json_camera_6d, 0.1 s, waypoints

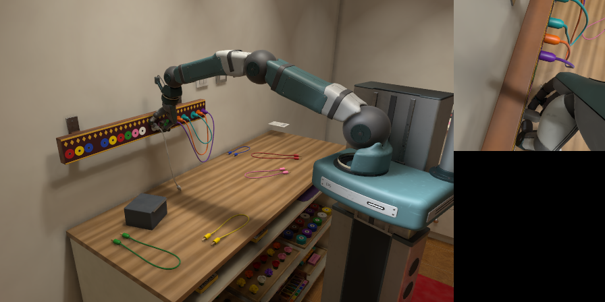R -284 -83 1312, -73 67 12, 53 46 71, 8, tips 15 30 107, 18 62 108, 7 45 63. Base. Camera 1506, 0 -93 -37
{"arm": {"position": [-0.284, -0.083, 1.312], "rotation": [-0.425, -0.587, 0.689, 0.531, 0.456, 0.715], "gripper": 0.008, "thumb": [0.015, 0.030, 0.107], "index": [0.018, 0.062, 0.108], "middle": [0.007, 0.045, 0.063]}, "base": [0.000, 0.000, 0.000]}

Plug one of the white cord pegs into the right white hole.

{"arm": {"position": [-0.284, -0.083, 1.311], "rotation": [-0.426, -0.586, 0.689, 0.530, 0.456, 0.715], "gripper": 0.019, "thumb": [0.017, 0.024, 0.107], "index": [0.017, 0.070, 0.107], "middle": [0.007, 0.045, 0.069]}, "base": [0.000, 0.000, -0.001]}
